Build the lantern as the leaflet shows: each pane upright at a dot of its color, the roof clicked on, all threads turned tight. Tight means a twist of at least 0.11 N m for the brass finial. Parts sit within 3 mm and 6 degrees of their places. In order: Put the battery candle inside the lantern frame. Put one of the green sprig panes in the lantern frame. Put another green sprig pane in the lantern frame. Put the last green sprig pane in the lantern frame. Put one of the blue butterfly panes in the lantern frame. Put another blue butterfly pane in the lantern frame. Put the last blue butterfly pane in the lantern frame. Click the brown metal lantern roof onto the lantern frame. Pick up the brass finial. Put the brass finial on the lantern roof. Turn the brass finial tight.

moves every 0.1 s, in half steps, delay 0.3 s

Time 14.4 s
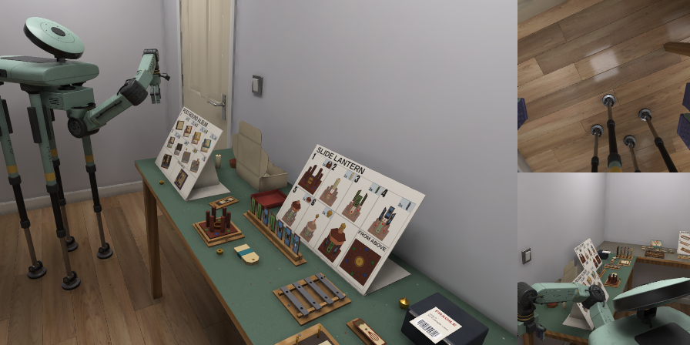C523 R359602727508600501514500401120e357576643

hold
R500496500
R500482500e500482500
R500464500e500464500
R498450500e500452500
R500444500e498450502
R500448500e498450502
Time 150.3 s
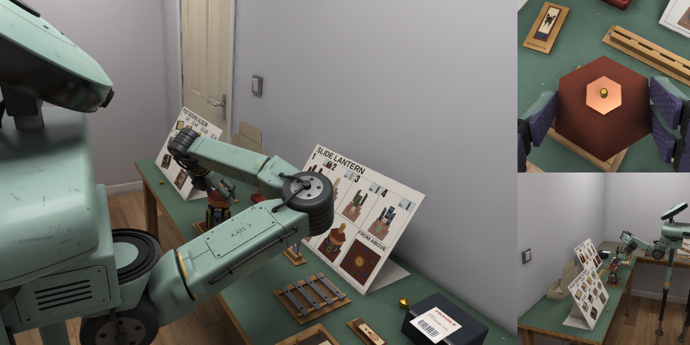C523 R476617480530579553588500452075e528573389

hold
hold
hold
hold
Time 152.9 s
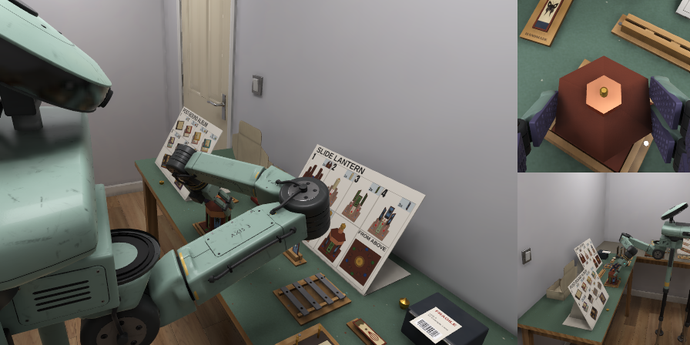C523 R475628482530578555588500452075e527578393

R500500502498500500500
hold
hold
R500500502498500500500
R500496502
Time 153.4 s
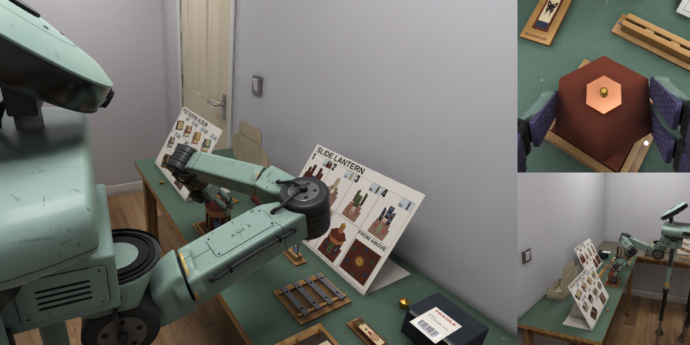C523 R475628482530578555588500452075e527577393

hold
hold
hold
hold
hold
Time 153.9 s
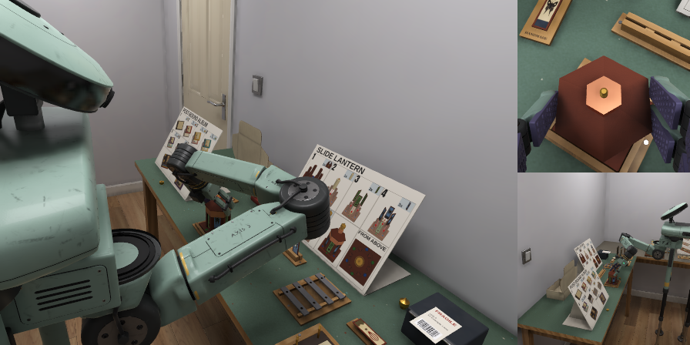C523 R475628483530579554588500452075e527577393

hold
R500500502500500500515
hold
hold
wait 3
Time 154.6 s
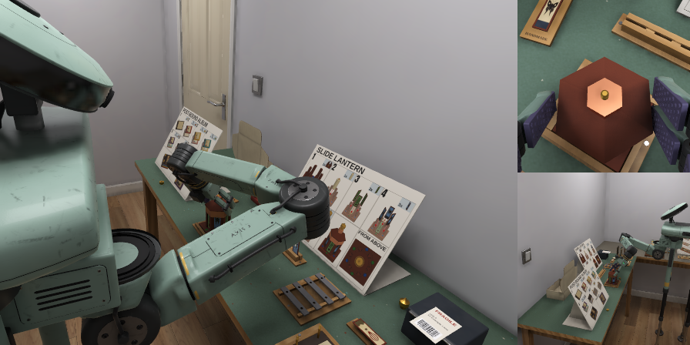C523 R475628483529579554588500452085e527577393

R500496500
R500480500
R500460500
R500438500
R504428496
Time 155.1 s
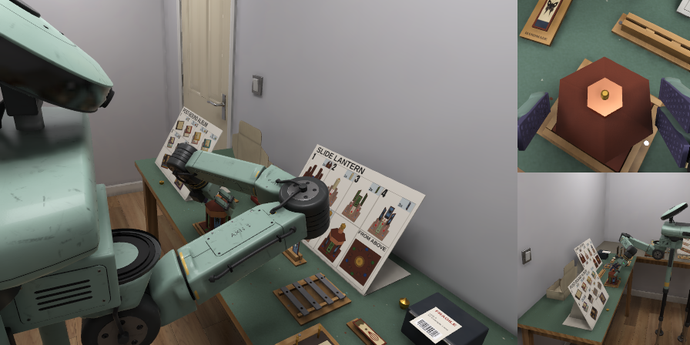C523 R475627483530579554588500452091e527577393

R514426484500508504500
R527438469501516508460
R547460447503526512500
R563482427506532516500
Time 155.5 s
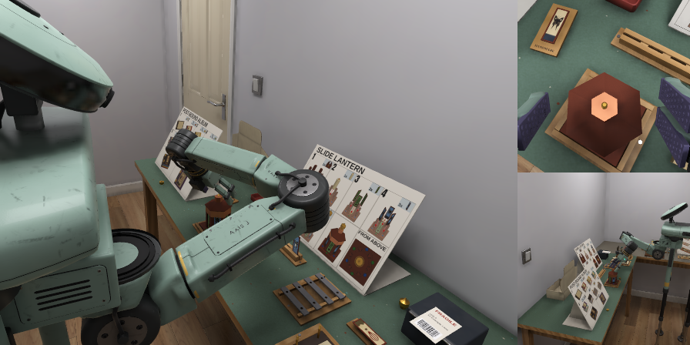C523 R475616482529579554588500452091e526572392

R572494416506538518500
R574500414506540518500
R574500414506542518500e531524410
R574500414506542518500
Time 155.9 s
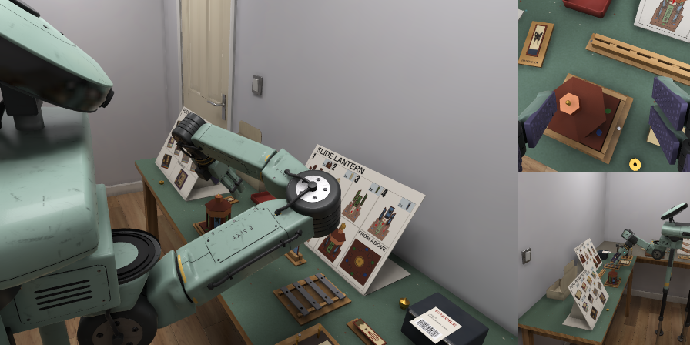C523 R484607472532580551578508439076e530570380

R572500416506540516500
R572500416506540516500
R574500414508542515500
R575500412507544513500
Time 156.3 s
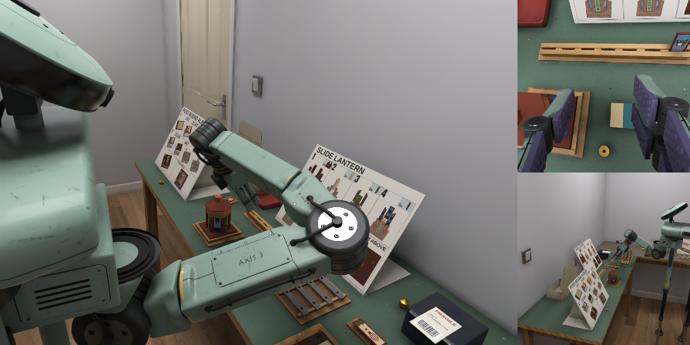C523 R499606454535582545556521420051e537574361

R574500416507542513500e485504391
R574500420507540513500e477500392
R581502423507540513500
R585504429506542516500
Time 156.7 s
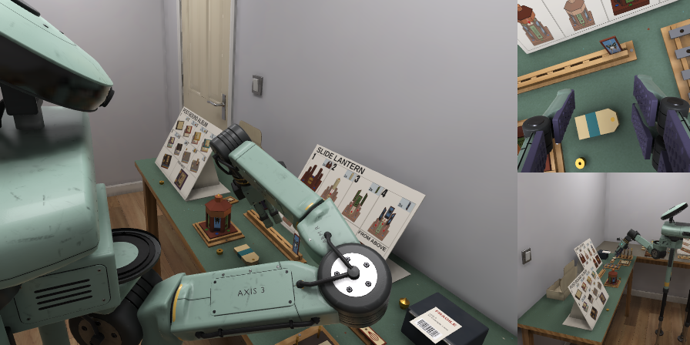C523 R514606436539583539527530409051e539580340

R592506436506544519500
R597506446504544522500
R602510457502540522500
R607514465500540524500
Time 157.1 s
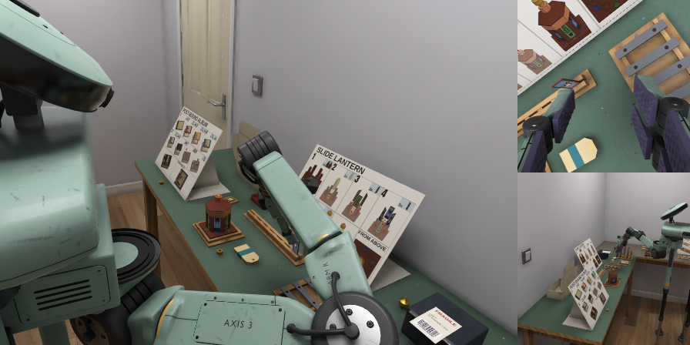C523 R531606420540586532497537407051e534582320

R606516477498540524500e501492506
R605516487496538524500e502470520
R608516497494536525500
R611516503493534527500
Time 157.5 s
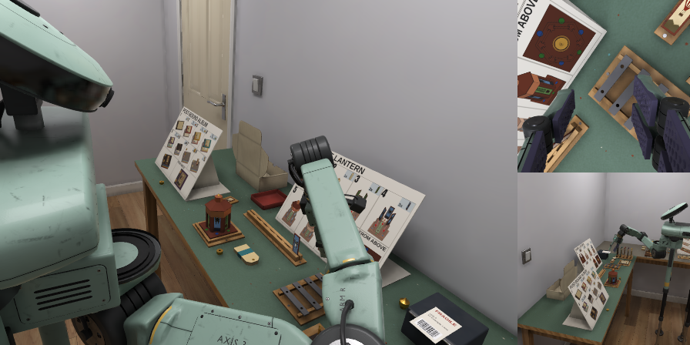C523 R552608411533591523463535414051e532587313

R607520507490534525500
R603524508490532523500
R595536508490530519500
R583548508490526517500
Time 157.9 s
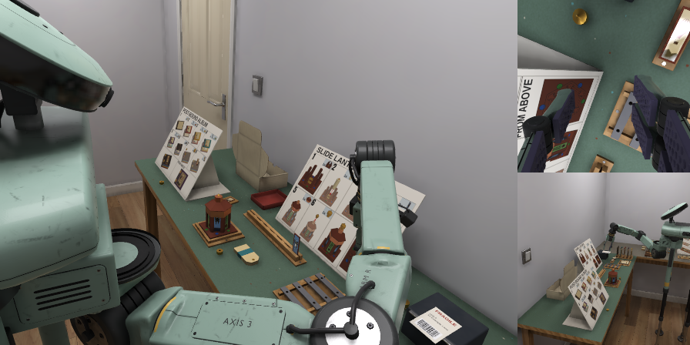C523 R575612409519597513436522426051e535583321

R561556506491520511500
R543560504495514507500
R526564503496508502500
R517562504498504500500
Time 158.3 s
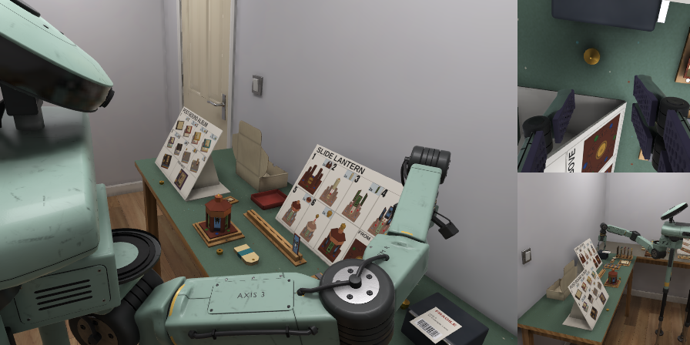C523 R594619410504600503419505441051e539583339

R508556503
R502542502
R500524500
hold
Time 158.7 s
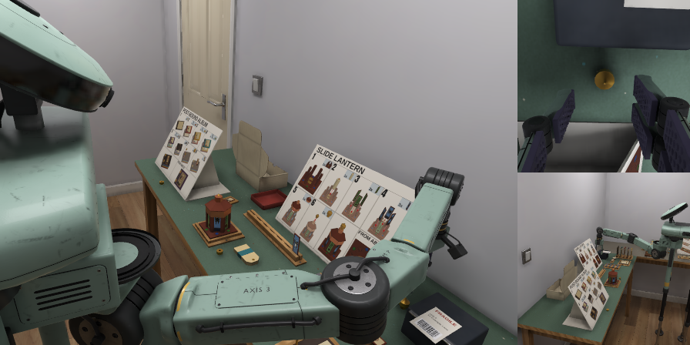C523 R601632411499600500415499447051e541589346

hold
hold
R494510501500502500487
R490522501
